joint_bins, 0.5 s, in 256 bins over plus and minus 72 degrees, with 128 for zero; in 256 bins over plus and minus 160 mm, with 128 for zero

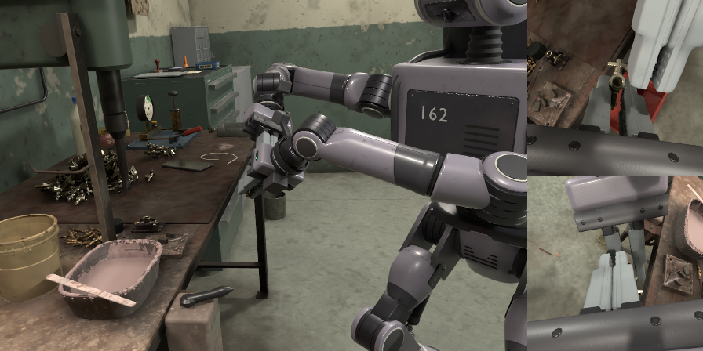R joints 126 79 -117 126 -80 41 -38, 444 -228 136, 54 56 -62, 83 -27 48, 5. L joints 76 -10 -68 61 -97 53 -58, 486 -233 91, 10 -79 -60, -83 26 -49, 15. Torso joints 195. Camera 963 434 386, -58 -75 -31, -78 62 -5

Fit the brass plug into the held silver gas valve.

127 124 129 124 130 127 127 1 128 128 128 128 128 128 128 0 128
